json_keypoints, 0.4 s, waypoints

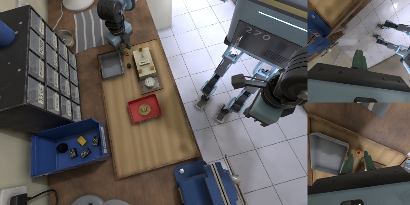R 397 -510 938, 1 0 -100, -100 4 -1, 31. L 426 55 1086, 0 0 -100, -100 -4 0, 0. Base. Camera 670 -50 1532, -22 -28 -93, -61 78 -9
{"right": {"points": [396.5, -510.4, 1057.8, 423.0, -511.1, 938.0, 371.9, -509.1, 937.6]}, "left": {"points": [425.2, 54.3, 1205.6, 415.8, 54.4, 1085.5, 435.8, 55.2, 1085.6]}, "base": [0.0, 0.0, 0.000]}

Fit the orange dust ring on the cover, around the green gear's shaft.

{"right": {"points": [396.6, -510.6, 1051.8, 422.7, -506.3, 932.0, 372.2, -514.0, 931.6]}, "left": {"points": [425.3, 54.3, 1205.5, 415.7, 54.4, 1085.5, 435.9, 55.3, 1085.6]}, "base": [-0.1, -0.1, 0.000]}
